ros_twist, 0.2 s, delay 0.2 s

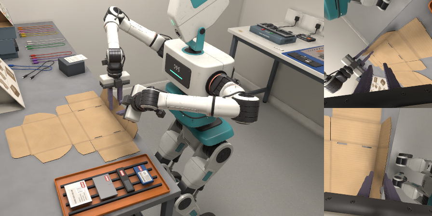R 398 -118 922, 0 0 -100, -100 1 0, 30. L 456 82 1045, 2 -80 -60, 56 50 -66, 36. Base. Camera 886 1015 1708, -47 -70 -54, -85 51 8

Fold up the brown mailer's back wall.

right_twist: {linear: {x: -0.055, y: -0.064, z: 0.067}, angular: {x: 0.30, y: 0.03, z: 0.33}}
right_gripper: {position: 0.000}
left_twist: {linear: {x: 0.029, y: 0.042, z: -0.025}, angular: {x: -0.35, y: 0.49, z: 0.40}}
left_gripper: {position: 0.073}
cmd_vel: {linear: {x: 0.000, y: 0.000}, angular: {z: 0.00}}
